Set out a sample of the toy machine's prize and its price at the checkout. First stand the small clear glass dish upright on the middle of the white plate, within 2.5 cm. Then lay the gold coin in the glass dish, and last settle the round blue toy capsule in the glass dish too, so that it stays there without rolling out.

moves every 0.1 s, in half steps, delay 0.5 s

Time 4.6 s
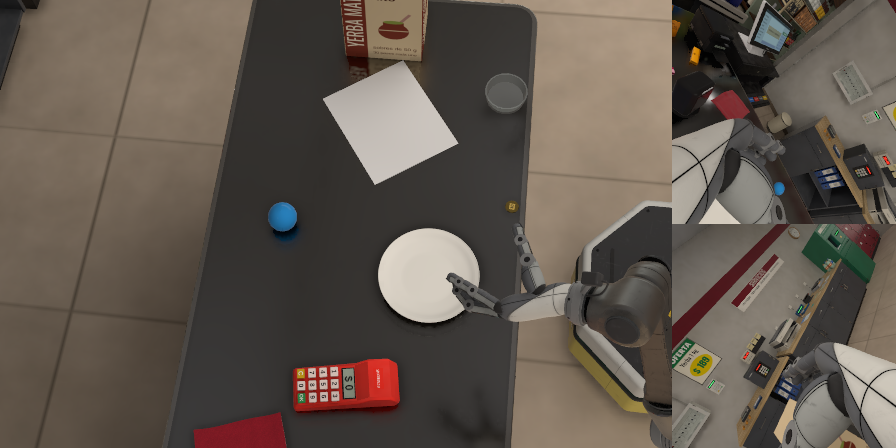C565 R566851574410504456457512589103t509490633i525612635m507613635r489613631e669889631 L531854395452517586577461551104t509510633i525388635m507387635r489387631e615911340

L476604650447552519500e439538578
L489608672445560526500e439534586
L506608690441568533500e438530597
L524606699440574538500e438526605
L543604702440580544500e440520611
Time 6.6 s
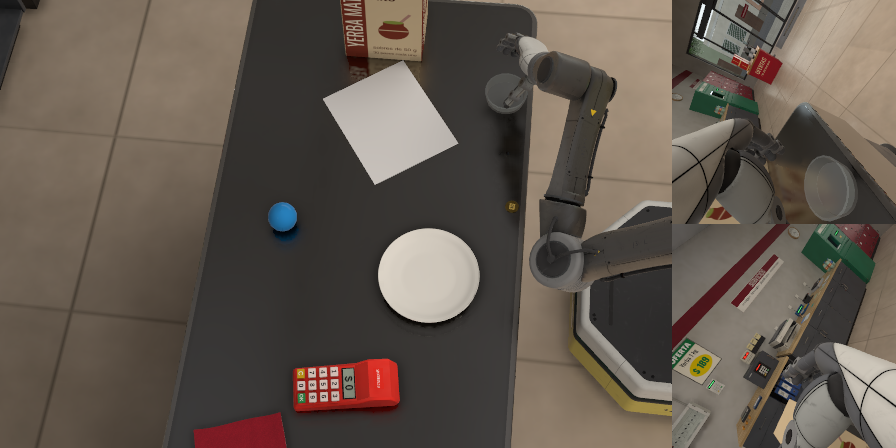C565 R566851575410504456457512589103t509490633i525612635m507613635r489613631e669888631 L560937529455589506488501401104t509510633i525388635m507387635r489387631e574924420

hold
L503496497
hold
hold
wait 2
Lr499514501
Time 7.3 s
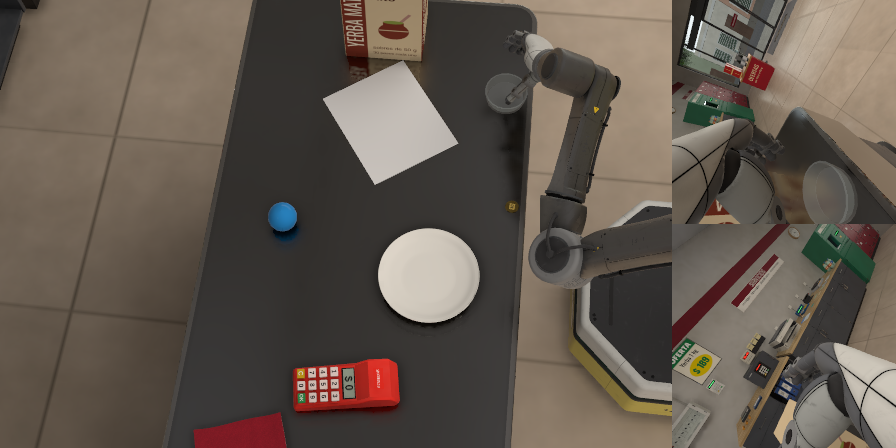C565 R566851575410504456456512589103t509490633i525612635m507613635r489613631e669888631 L560938529454589507486500401104t509510633i525388635m507387635r489387631e574924421

Lr499542493
Li501500500r500565465
Lr501551445
Lr502525454
hold
Lr501501493
Lr500500494
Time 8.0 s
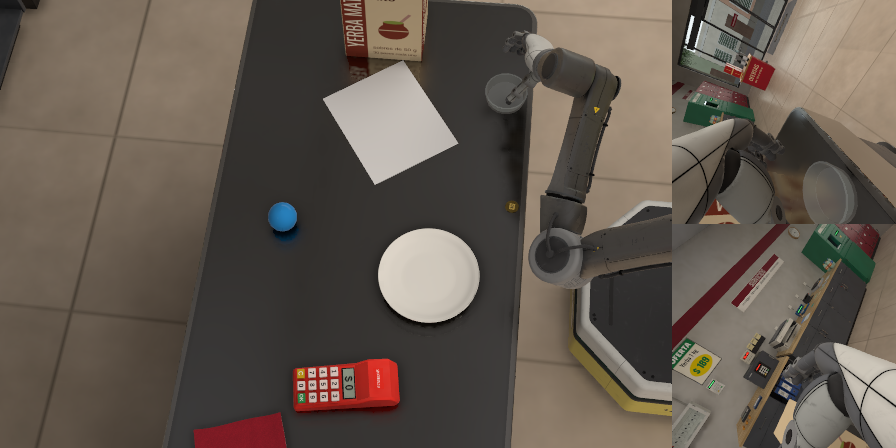C565 R566851575410504456456512589103t509490633i525612635m507613635r489613631e669888631 L560938529454589507486500401104t509510633i525388635m507387635r487432622e574924421

L499514498
L498536499
L496554501501500502500
L497560503
L497554503
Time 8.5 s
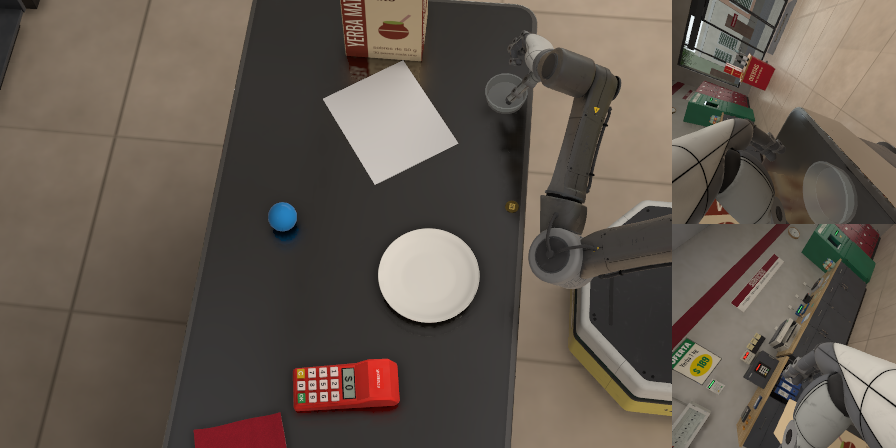C565 R566851575410504456456512589103t509490633i525612635m507613635r489613631e669888631 L561938529454589507486500401104t509510633i526388635m507387635r490457575e574924421

L498544501
L498532501
L500524500500502500500
L500514500
hold
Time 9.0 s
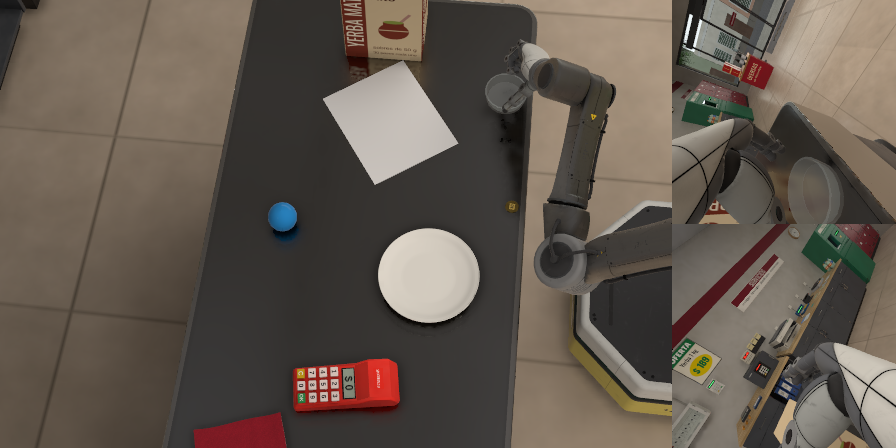C565 R566851575410504456456512589103t509490633i525612635m507613635r489613631e669888631 L559950530454588506486500401104t509510633i526388635m507387635r489457571e578931419

L501498498
hold
Lt500497501i500501501m500501500
Lt501494501i500505501m500504500
Lt501494501i500505501m500505500
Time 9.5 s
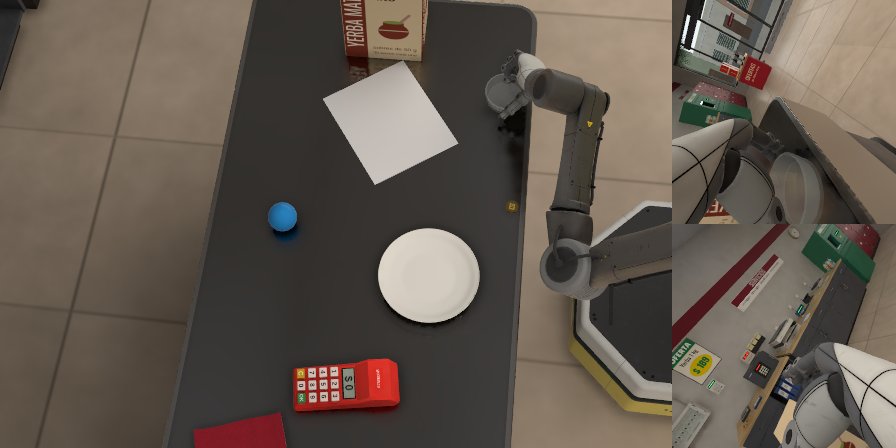C565 R566851575410504456456512589103t509490633i525612635m507613635r489613631e669888631 L558957531454588507485500401104t509510633i526388635m507387635r489457571e580933419

Li500502500m500505500
Lt500497499m500505500
Lt500502500i500492498m500505500
Lm500505500
Lm500505500
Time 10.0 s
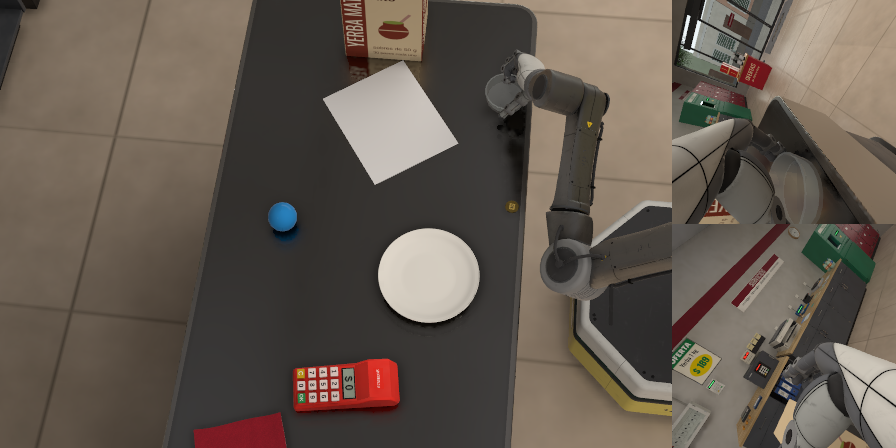C565 R566851575410504456456512589103t509490633i525612635m507613635r489613631e669888631 L558957531453588507485500401095t510505634i526395637m506391635r489457571e580933419

Li500497499m500505500
Lt500501500m500505500
Lm500505500
Lm500505500
Lm500505500
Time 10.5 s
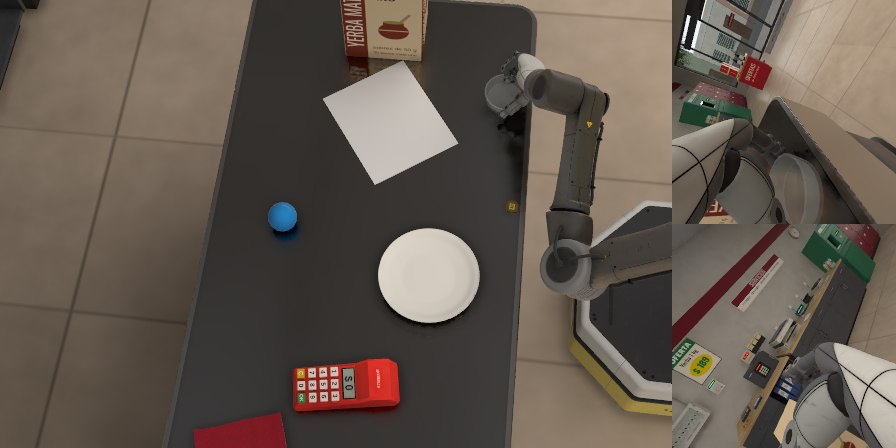C565 R566851575410504456456512589103t509490633i525612635m507613635r489613631e669888631 L558957531453588507485500401096t509506634i525389635m506399635r489457571e580933419

Lt500496501i500501500m500501500
Lt500490502i500503501m500502500r500499498
Lt500485503i500504501m500504499r500500497
Lt500487502m500506499r500500497
L501478496t499490501i500502500m500509499r500500497
L500452494t499492501r500500497
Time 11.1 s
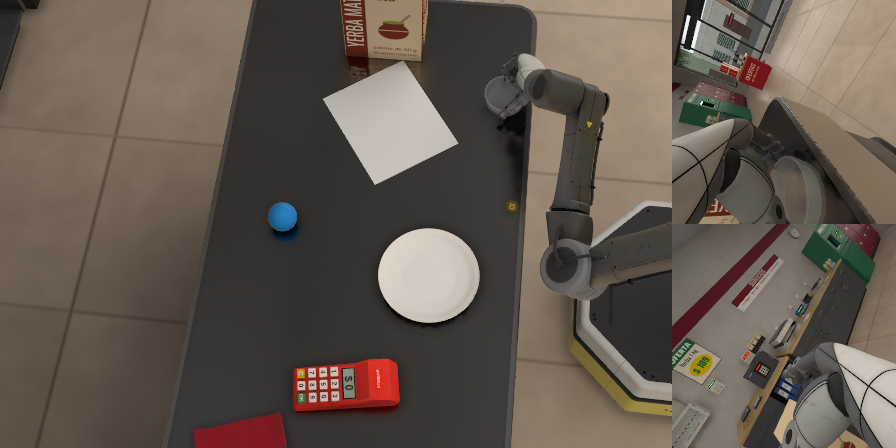C565 R566851575410504456456512589103t509490633i525612635m507613635r489613631e669888631 L558957531453588507485500401095t509508634i525390636m506405635r489457571e580933419

L490432474500494500500t499492501m500511499r500500497
L478426444500484500500t499491501i500501500r500499497
L465436414500476500500t499491501r500499497
L456456398500472500500t499491501r500499497
L452476389500470500500t499491501r500499497
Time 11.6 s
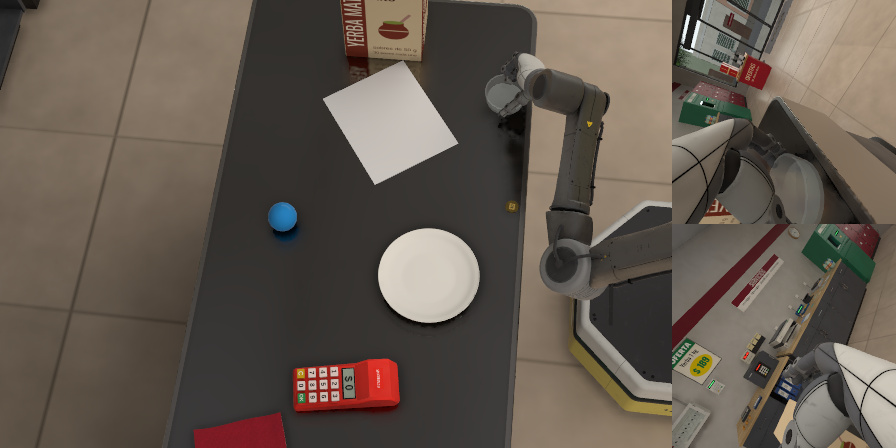C565 R566851575410504456456512589103t509490633i525612635m507613635r489613631e669888631 L558954530453588507485500401088t510503635i525395637m506402635r489456567e578931419

L451488387498468501500t499490501
L451494387498466501500t499490501r500499499
L452498389498466501500t499490501m500511499r500499499
L451500387498464501500t498490501
L451500385500464500500t498490501
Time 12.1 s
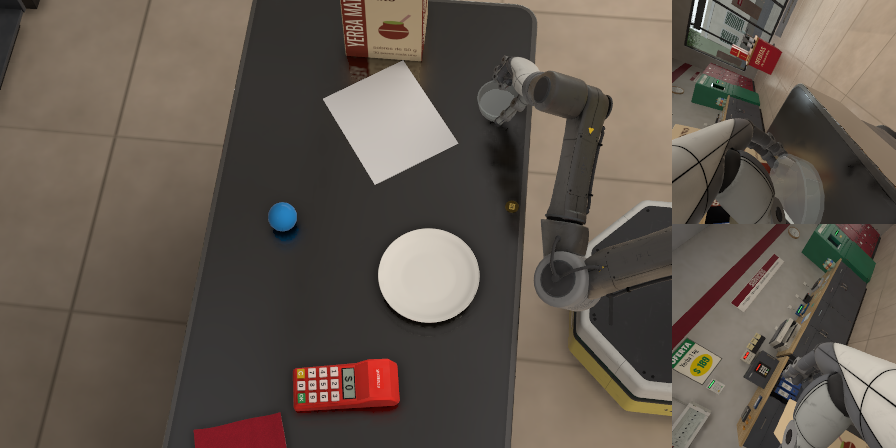C565 R566851575410504456456512589103t509490633i525612635m507613635r489613631e669888631 L549938508453588498505501400087t510503634i525397637m506403635r489455562e576926404

L451500385500464500500t498490501
L451500385498464501500t498490501
L451500387498466501500t498490501
L451500387498466501500t498490501
L451506387498468501500t498490501
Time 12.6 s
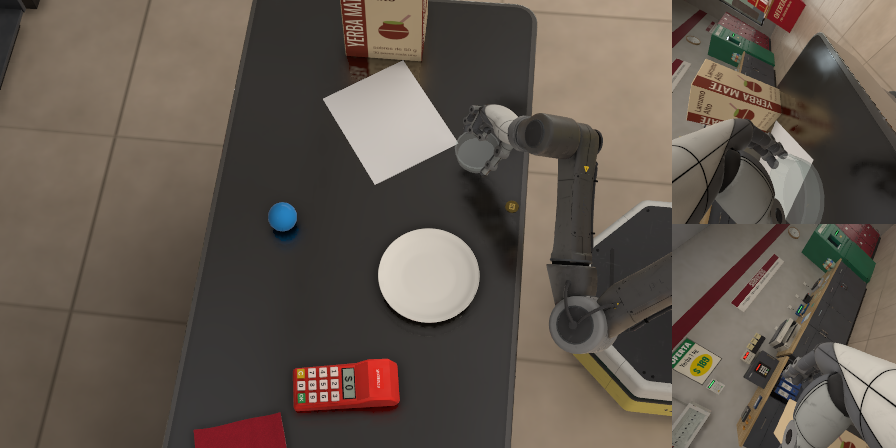C565 R566851575410504456456512589103t509490633i525612635m507613635r489613631e669889631 L537938481456588485533500406087t510503634i525397637m507403635r489454560e583926384

L452512389498470501500t498490501
L457522400498476501500t498490501
L463534415499480502500t498490501
L475540443499486502500t498490501
L490544472t498490501
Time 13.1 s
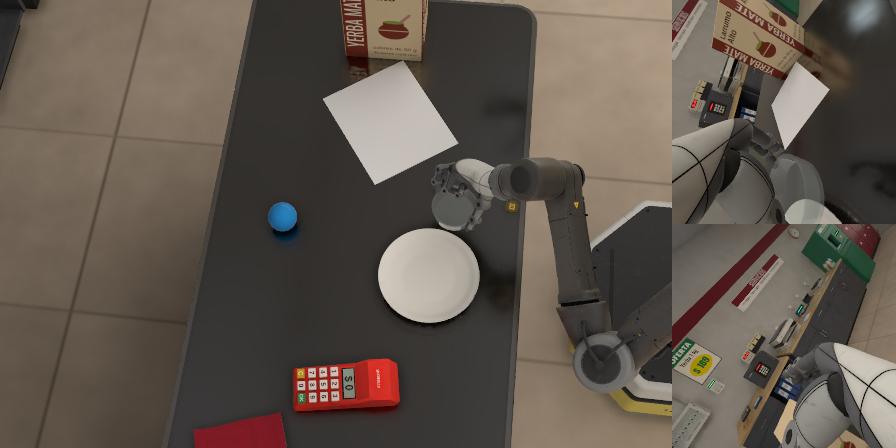C565 R566851575410504456456512589103t509490633i525612635m507613635r489613631e669889631 L523939448464588471563500422087t510503634i525397637m507403635r489454560e591924368

L500532492t498490501
L501514498t498490501
Lt498490501
Lt498490501i500501500
Lt498490501
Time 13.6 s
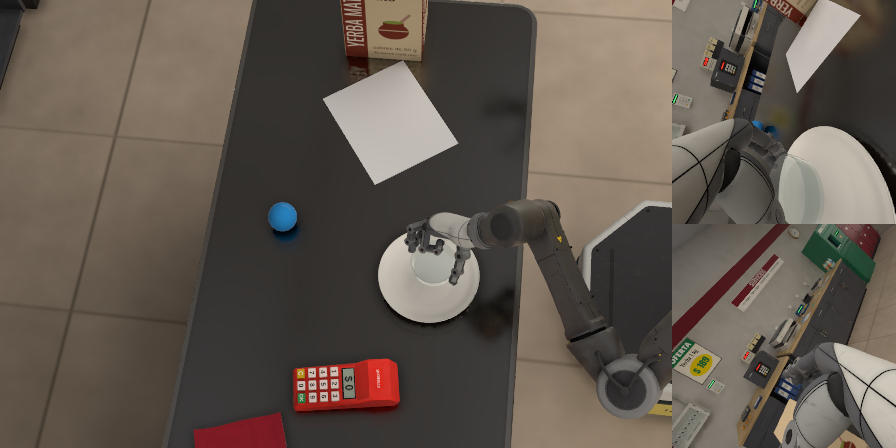C565 R566851574410504456456512589103t509490633i525612635m507613635r489613631e669889631 L514946429469588465574500433087t510503634i525397637m507403635r489454560e598925361

Lt497490501
Lt497490501
L502498501t497490501
Lt497490501
Lt497489501
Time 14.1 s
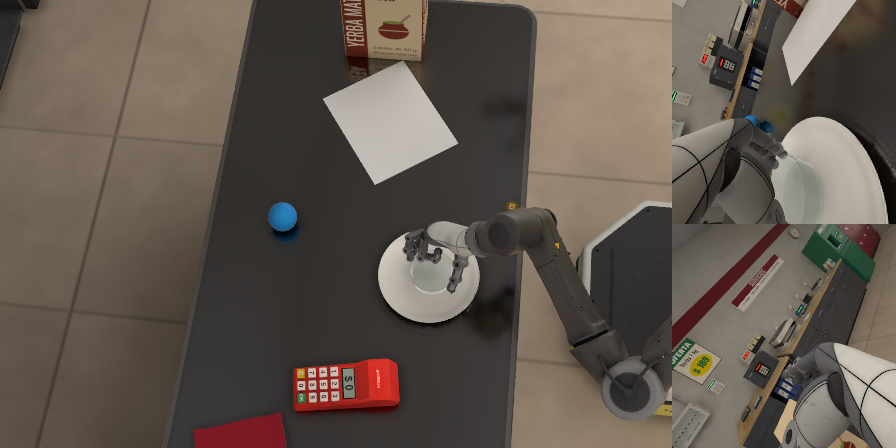C565 R566851575410504456456512589103t509490633i525612635m507613635r489613631e669889631 L514950429468588464574500433086t510503634i525397637m507404635r489454560e599926361

Lt497489501
Lt497489501
L501502498t497489501
L498512501t497489501
L497520503t497489501
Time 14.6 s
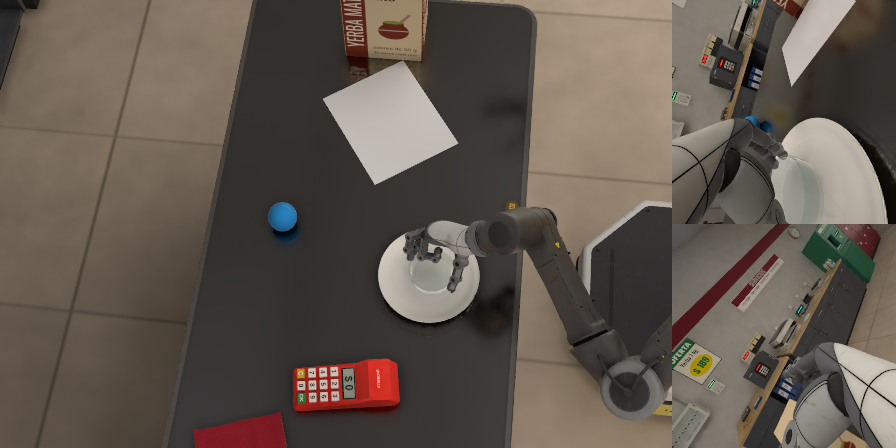C565 R566851575410504456456512589103t509490633i525612635m507613635r489613631e669889631 L514950429468588464574500433086t510503634i525398637m507403635r489454560e599926361

L494522502t497489501
L496518501t497489501
L498512501t497489501
L500508500t497489501
L500502500t497489501
Lt497489501
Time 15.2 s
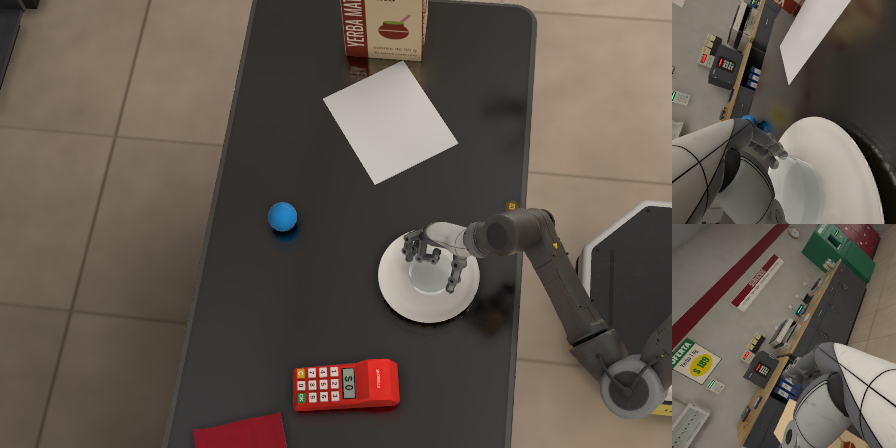C565 R566851575410504456456512589103t509490633i525612635m507613635r489613631e669889631 L513953429468588464574499433086t510503634i525398637m507403635r489454560e600927362

Lt497489501
Lt497489501
Lt498493501m501507500
Lt499498500m500502500
Lt500501500m500499500
Li500499500
